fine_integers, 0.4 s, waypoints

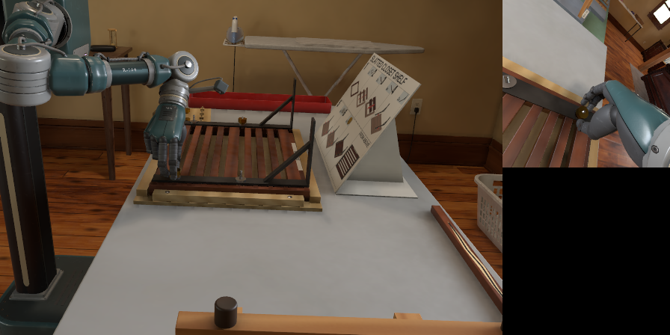R 431 -404 61, 0 0 -100, -13 -99 0, 25, tips 16 27 124, 24 71 126, 5 63 124, -10 42 57, -22 41 52. Base. Camera 581 -1366 464, 2 93 -38, 100 0 5
43060,-40372,6083,31338,-2019,10,2520,1553,2711,12374,2392,7127,12574,544,6335,12379,-996,4244,5681,-2207,4112,5228,0,0,0

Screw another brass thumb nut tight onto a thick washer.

43037,-40298,6943,31326,-1924,-100,2909,1540,2462,12473,2388,6978,12543,596,6979,12580,-992,3925,6459,-2112,3909,5855,-20,-2,-12
